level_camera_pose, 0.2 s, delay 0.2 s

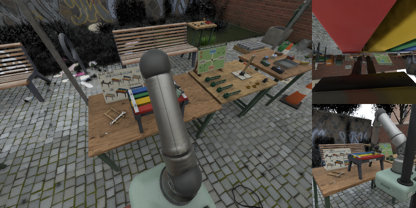R 198 587 655, 68 53 51, -60 0 80, 14. Camera 862, 0 75 67, 100 0 0
R549647414568553551440500580014

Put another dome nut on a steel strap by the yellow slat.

R549648414568553551440500580000
